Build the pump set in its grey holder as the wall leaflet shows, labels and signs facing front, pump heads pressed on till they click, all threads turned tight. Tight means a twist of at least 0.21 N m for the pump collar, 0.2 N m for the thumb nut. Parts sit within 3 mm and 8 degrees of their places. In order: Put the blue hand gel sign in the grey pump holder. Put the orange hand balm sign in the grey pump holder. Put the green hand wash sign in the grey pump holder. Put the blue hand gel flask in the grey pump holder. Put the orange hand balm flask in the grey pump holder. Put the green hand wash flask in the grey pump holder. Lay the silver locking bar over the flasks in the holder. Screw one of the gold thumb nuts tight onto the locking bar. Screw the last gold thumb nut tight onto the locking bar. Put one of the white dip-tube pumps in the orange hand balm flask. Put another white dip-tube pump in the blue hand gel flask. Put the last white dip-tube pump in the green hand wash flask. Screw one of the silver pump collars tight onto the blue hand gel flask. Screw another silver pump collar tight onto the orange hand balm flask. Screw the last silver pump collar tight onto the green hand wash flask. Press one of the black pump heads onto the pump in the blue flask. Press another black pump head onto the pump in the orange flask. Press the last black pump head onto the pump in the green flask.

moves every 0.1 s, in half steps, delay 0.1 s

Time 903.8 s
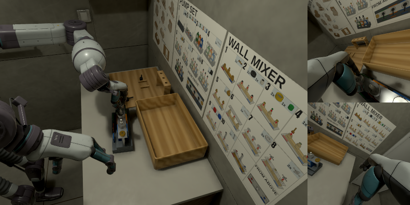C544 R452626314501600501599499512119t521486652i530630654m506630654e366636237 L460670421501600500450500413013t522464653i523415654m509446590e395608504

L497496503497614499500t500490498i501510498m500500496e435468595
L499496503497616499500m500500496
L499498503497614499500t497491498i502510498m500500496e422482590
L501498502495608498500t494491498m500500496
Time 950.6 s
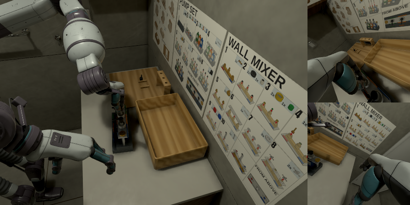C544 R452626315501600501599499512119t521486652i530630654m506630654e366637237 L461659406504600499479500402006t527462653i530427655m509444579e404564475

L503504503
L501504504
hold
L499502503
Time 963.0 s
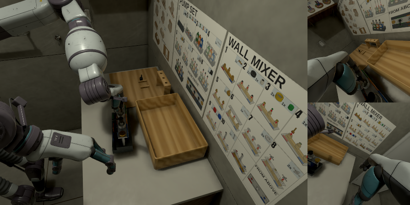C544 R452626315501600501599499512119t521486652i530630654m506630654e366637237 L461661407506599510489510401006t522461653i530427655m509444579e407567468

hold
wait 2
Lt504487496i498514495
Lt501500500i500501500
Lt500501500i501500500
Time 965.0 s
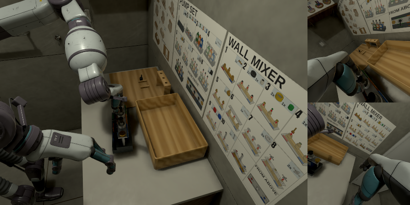C544 R452626315501600501599499512119t521486652i530630654m506630654e366637237 L461661407506599510489510401017t521468654i523417655m509445592e407567468

Lt500494500i501505500
Lt500495500i501505500
Lt500495500i501505500
Lt500500499i500505500
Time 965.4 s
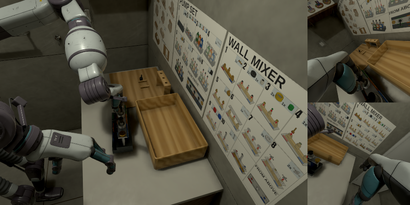C544 R452626315501600501599499512119t521486652i530630654m506630654e366637237 L461661407506599510489510401007t522462654i524423655m509445593e407567468

Lt500497499i500503499
Lt500493498i500505498m500500497
Lt501488497i501508497m500501496
hold
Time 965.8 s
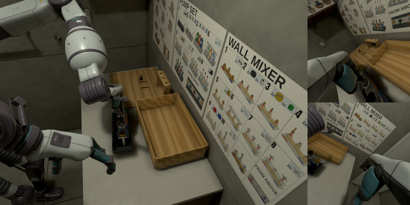C544 R452626315501600501599499512119t521486652i530630654m506630654e366637237 L461661407506599510489510401006t521461653i524424655m509445591e407567468

L500500500500492500500m500500496
L500500500498476501500m500500496
L501500497499462503500m500500496e509514479
L501500497499458503500i501509498m500500496e506496467
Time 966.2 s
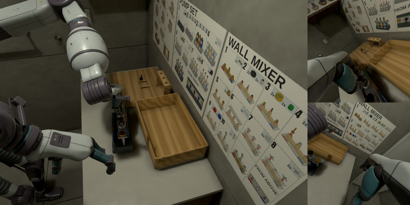C544 R452626315501600501599499512119t521486652i530630654m506630654e366637237 L461661407504599509504509400005t520460653i524424655m509446586e408569467

L501498497499466503500e502480467
Lm500500496
Lt502495499i501504499m500500499
Lt500499500i500500499m500500502
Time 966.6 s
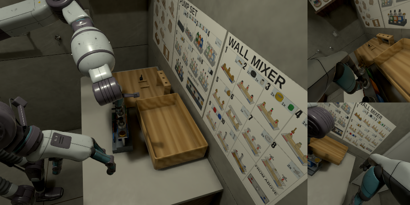C544 R452626314501600501599499512119t521486652i530630654m506630654e366637237 L461661406502600509518509402005t520460653i524424655m509446582e409567462

Lt500501500i500499500
hold
Lt500501500i500499500
Li500499500
Lt500505500i499495500
Lt501505500i499495500m500500503
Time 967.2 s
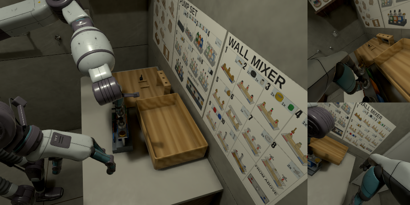C544 R452626315501600501599499512119t521486652i530630654m506630654e366637237 L461661406502600509518509402008t520462653i524422655m509446585e409567462

Lm500501504
Lm500502505
Li500499500m500501504
Lt501500500m500500503
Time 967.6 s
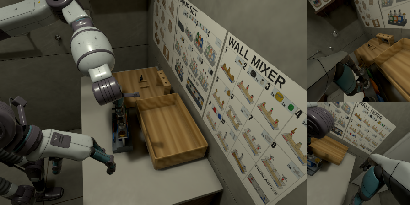C544 R452626315501600501599499512119t521486652i530630654m506630654e366637237 L461661407502600509518509402015t521467653i523417655m509447589e409567462

hold
Lm500499502
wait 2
Lt500496500i500504500
Lt500495500i500506500
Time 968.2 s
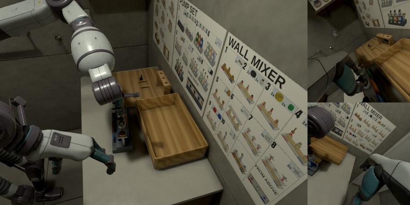C544 R452626315501600501599499512119t521486652i530630654m506630654e366637237 L461661407502600509518509402014t521466653i523417655m509446593e409567462

Lt500495500
Lt500495500i501506500
Lt500496500i501506500
Lt500500499i500502500
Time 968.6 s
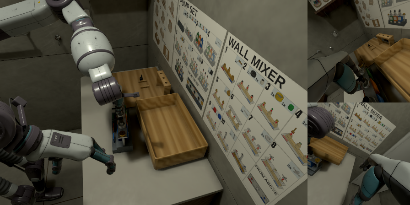C544 R452626315501600501599499512119t521486652i530630654m506630654e366637237 L461661407502600509518509402006t521461654i524424656m509446593e409567462

Lt500497499i500504499m500500499
Lt501492498i501507498m500500496
L500502500499496498500t501491498i501508497
L500500500501488497500t501490498i502509497m500500496
L499500498501484497500m500500496e502498488
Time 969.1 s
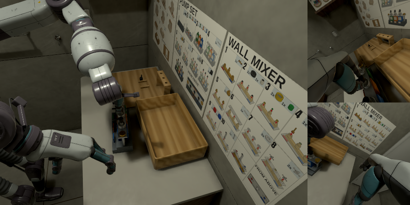C544 R452626315501600501599499512119t521486652i530630654m506630654e366637237 L461661407503600509520508402005t521461653i524425655m509446589e409567462

L501500497501482497500t501490498m500500496e500486478
L501500497501486497500m500500496
Lt501494499i500506499m500500496e499490487
Lt501497499i500503499m500500499
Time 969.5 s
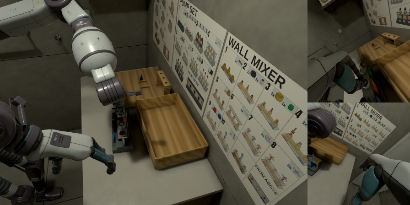C544 R452626315501600501599499512119t521486652i530630654m506630654e366636237 L461661406503599510530509405004t520460653i524425655m509446585e409565459

Lt501500500i500501500m500500502
Lt501501500i501500500
Li501499500
Lt501501500i500499500
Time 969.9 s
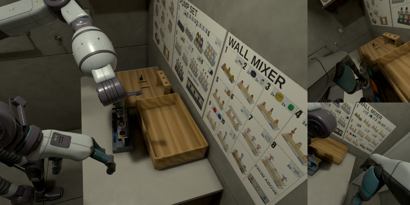C544 R452626315501600501599499512119t521486652i530630654m506630654e366637237 L461661406503599510531509405007t520462653i525423655m509446586e409565459

Lt501501500
Lt501505500i499495500m500500501
Lt501506500i499494500m500500504
Lt500504500m500500503
Lm500500503
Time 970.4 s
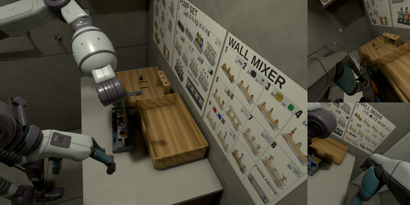C544 R452626315501600501599499512119t521486652i530630654m506630654e366637237 L461661406503599510531509405015t521467653i524418655m509446589e409565459

Lm500500503
hold
Lm500500503
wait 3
Lt500496500i500506500
Lt500494500i500507500
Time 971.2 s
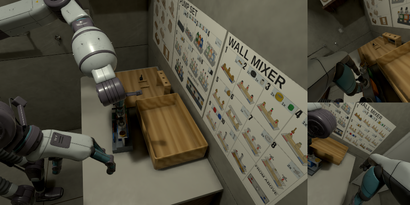C544 R452626315501600501599499512119t521486652i530630654m506630654e366637237 L461661406503599510531509405015t521467653i523418655m509446593e409565459

Li500507500
Lt500495500i501507500
Lt500495500
Lt500497499i501505498
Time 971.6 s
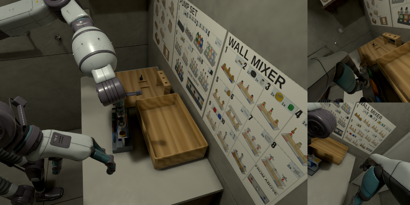C544 R452626315501600501599499512119t521486652i530630654m506630654e366637237 L461661406503599510531509405006t521462654i524424656m509446593e409565459

Lt501495498i501507497m500500496
hold
L496504495501498502500t501491498i501508498m500501496e496470469
L495502493502490499500m500500496e479410420
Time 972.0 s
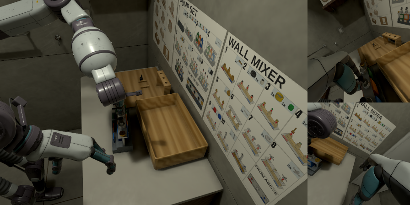C544 R452626315501600501599499512119t521486652i530630654m506630654e366637237 L461662406503599510531509405005t522461653i524426655m509446589e408563457

L499498496500484496500m500500496e468388394
L503494497501482493500i501509498m500500496e471418412
L502496499500486496500t501491498i502510498m500500496e485460446
L503498501499492498500i502511497m500500496
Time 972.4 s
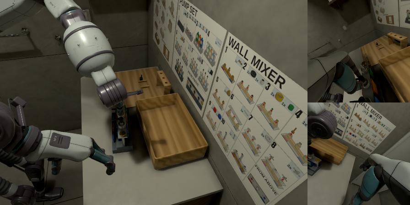C544 R452627314501600501599499512119t521486652i530630654m506630654e366637237 L460662406505599512542509410004t521460653i524425656m509446584e404547439

Lt501496499i501506499m500500499
Lt500501500i499500500m500500502
hold
Lt501501500i500499499m500500502
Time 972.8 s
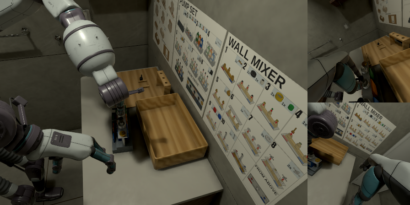C544 R452626315501600501599499512119t521486652i530630654m506630654e366637237 L461661406505599512543508410006t521462653i524425656m509446584e403546439

Li500499499
Lt501501500i500499499
Lt500505500i499495500m500500501
Lt500507500i499491500m500500503
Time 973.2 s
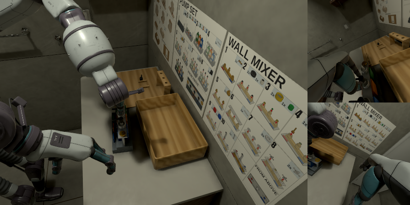C544 R452626315501600501599499512119t521486652i530630654m506630654e366637237 L461661406505599512543508410008t521463653i523423655m509446585e403546439

Lt500505500i499493500m500500506
Li500497500m499500506
Lt500499500m499500503
Li500501500m500499502
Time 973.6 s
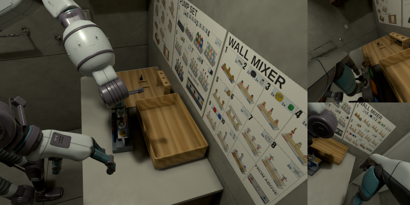C544 R452626315501600501599499512119t521486652i530630654m506630654e366637237 L461661406505599512543508410016t521467653i523416655m508446591e403546439

hold
Lm500499502
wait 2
L500484500
L501468502t500501500e496492521
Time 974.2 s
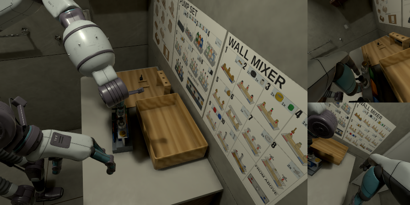C544 R452626315501600501599499512119t521486652i530630654m506630654e366637237 L461661406505599512543508410016t521467653i523416655m508445593e403546439

L502454514500508500500t500502500i500499500e496494549
L503456533501516502500e498502574
L509476555501526502500e496508588
L512504568499534503500e497516594
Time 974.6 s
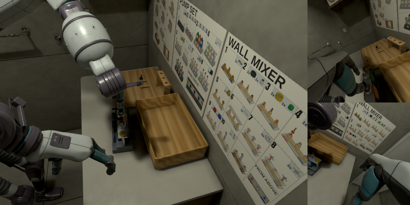C544 R452626314501600501599499512119t521486652i530630654m506630654e366637237 L462652410506599511536509407018t521469653i523415655m508445593e402545448

Re503504503 L511526575499538503500e499536604
L514524576500538500500e493540611
L513522575500538500500e485526597
L510528574501540502500e479510577
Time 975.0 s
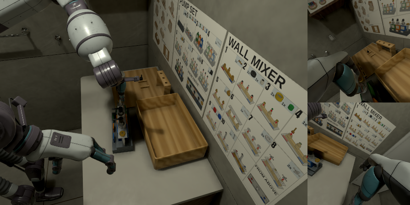C544 R452626315501600501599499512119t521486652i530630654m506630654e366637237 L464656425506599509510509401018t521469653i523415655m508445593e401550469

L512524573501540502500e474508580
L513524575500538500500e472528596
L511528575498538501500e469554611
L514526576498538501500e463552607
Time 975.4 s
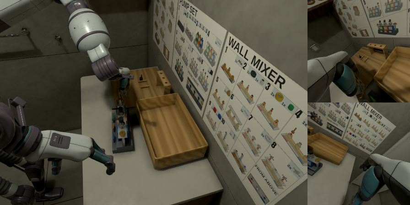C544 R452626314501600501599499512119t521486652i530630654m506630654e366637237 L467661442507599507479509403018t521469653i523415655m508445593e395557492

L514528578498538501500e458552603
L514526576500538500500e452540595
L510526574500540500500e448538590
L512524573500540500500e443546590
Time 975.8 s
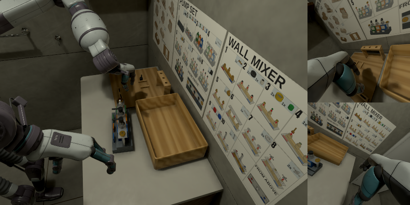C544 R452626315501600501599499512119t521486652i530630654m506630654e366637237 L470666456506600506456508410018t521469653i523415655m508445593e388565507

L513524575498538501500e439542585
L514528576498538501500e438536577
L514524576497538499500e432542577
L512526577498540501500e432548573
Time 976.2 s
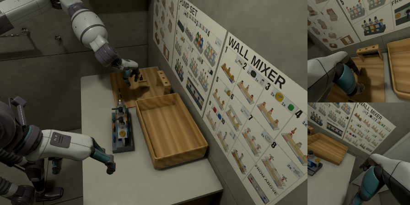C544 R452626315501600501599499512119t521486652i530630654m506630654e366637237 L473671472506600504431507428018t521469653i523415655m508445593e373575527

L512526577498540501500e433536564
L515524574497538499500
L515522574497538499500e435538552
L513524575498538501500e441542545
